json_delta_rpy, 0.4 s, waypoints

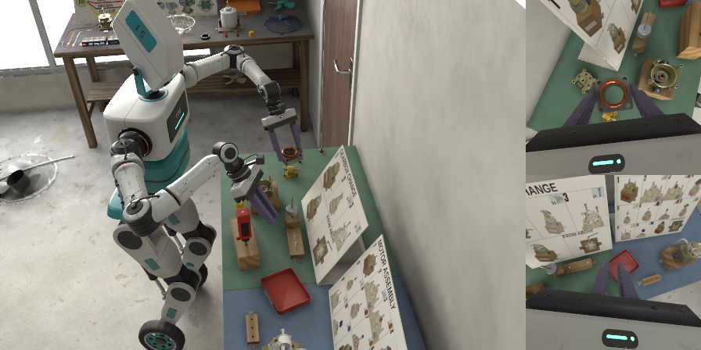R 526 -314 278, 51 -8 -85, -16 -99 0, 20. L 512 166 159, 33 -37 -87, -75 -66 -1, 78. Base. Camera 777 -1526 1456, -17 76 -63, 98 18 -4

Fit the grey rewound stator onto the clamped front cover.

{"right": {"position": {"x": -0.5, "y": -0.1, "z": 0.2}}, "left": {"position": {"x": -86.7, "y": -92.0, "z": 15.4}, "rotation": {"roll": 0.0, "pitch": -0.1, "yaw": -22.4}, "grip": 0.53}, "base": {"forward": 0.0, "left": 0.1, "turn_left": 0.0}}
